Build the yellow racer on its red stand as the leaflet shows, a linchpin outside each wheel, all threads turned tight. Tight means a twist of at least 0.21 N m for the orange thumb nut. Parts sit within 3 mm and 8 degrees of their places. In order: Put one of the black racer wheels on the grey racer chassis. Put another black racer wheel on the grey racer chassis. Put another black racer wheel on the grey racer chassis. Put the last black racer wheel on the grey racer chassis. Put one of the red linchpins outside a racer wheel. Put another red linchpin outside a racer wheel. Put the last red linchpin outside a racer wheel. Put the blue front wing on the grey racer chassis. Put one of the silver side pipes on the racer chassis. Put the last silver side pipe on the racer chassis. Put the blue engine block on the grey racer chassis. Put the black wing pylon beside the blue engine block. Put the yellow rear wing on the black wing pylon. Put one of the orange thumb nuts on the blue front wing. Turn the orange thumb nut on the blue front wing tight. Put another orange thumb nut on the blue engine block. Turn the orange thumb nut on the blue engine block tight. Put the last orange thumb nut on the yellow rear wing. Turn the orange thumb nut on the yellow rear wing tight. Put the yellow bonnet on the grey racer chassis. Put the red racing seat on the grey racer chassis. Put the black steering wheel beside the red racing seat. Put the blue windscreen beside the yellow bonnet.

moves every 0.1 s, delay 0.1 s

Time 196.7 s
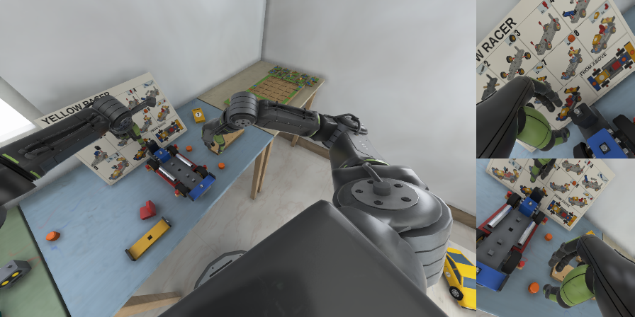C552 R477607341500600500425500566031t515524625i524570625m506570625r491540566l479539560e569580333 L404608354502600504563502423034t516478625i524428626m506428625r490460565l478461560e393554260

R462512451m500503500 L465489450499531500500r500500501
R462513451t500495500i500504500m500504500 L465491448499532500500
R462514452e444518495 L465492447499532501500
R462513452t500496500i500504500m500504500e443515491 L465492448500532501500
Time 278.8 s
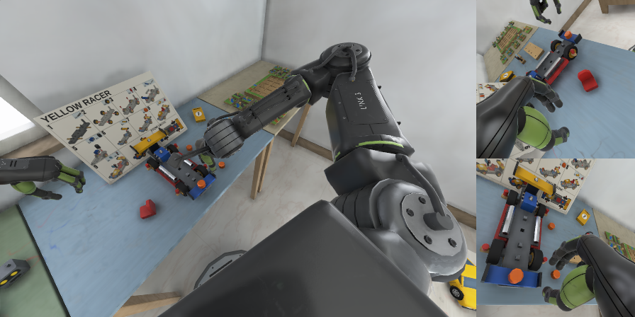C552 R478605330500600500436500577035t514522624i524572625m507572625r490540566l478539560e564540339 L385600300500600500415500447033t516477624i524430626m506429625r490459566l479461559e373555217

R517490513500464501500e556499481
R515490513500466501500 Le500500502
R514491513500469501500
R514492512500471501500
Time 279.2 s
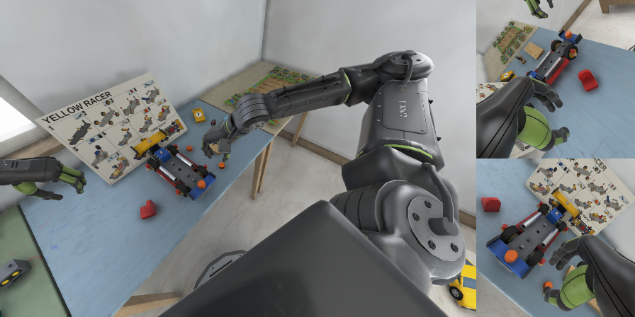C552 R485602336500600499406501535035t514522624i524572625m507572625r490540566l478539560e584541332 L385601300500600499415500447033t516477624i524430626m506429625r490459566l479461559e373556217

R514490513501472501500
R514492513501471501500
R514493512501470500500
R516493513501466500500e496511504
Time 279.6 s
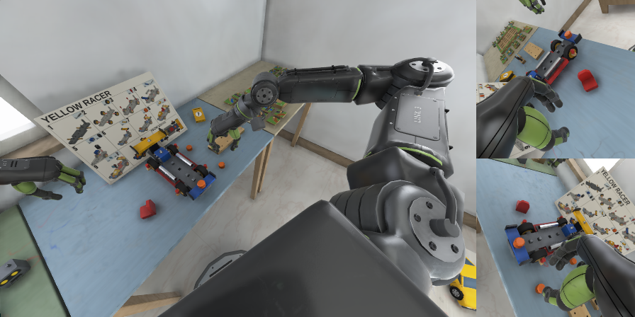C552 R491599342500600499400500491035t514522624i524572625m507572625r490540566l478539560e588543329 L385600300500600500415500447033t516477624i524430626m506429625r490459566l479461559e372555217

R518493514501463500500e491509507
R514501511500470500500
R508509506500481500500
R504509502501490500500
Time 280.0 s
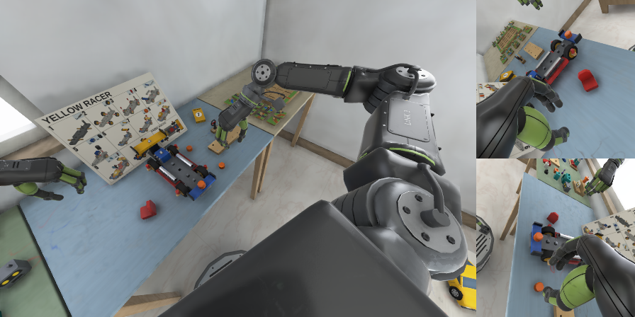C552 R497600347500600499414499450035t514522624i524572625m507572625r490540566l478539560e585547331 L385601300500600499415500447033t516477624i524430626m506429625r490459566l479461559e373556217

hold
R501499499
hold
hold
B501496506
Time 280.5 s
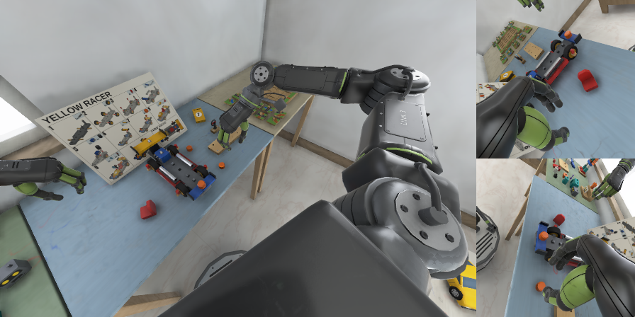C552 R498601347500600499415499447035t514522624i524572625m507572625r490540566l478539560e585547332 L385601300500600500415500447033t516477624i524430626m506429625r490459566l479461559e373556217

B502489517
B503480529
B505472540
B507465551
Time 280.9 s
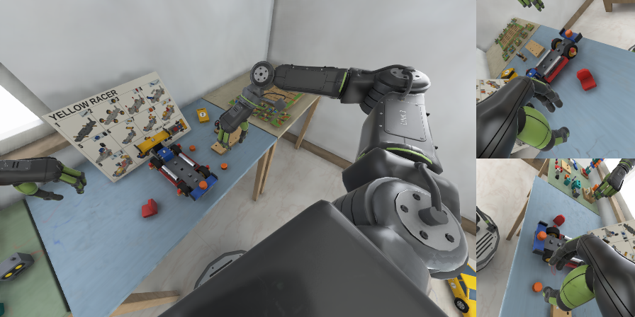C551 R498601347500600500415500447035t514522624i524572625m507572625r490540566l478539560e585547335 L385601301500600500415500447033t516477624i524430626m506429625r490459566l479461559e375556217

B509459560
B510455566
B511452571
B512450575
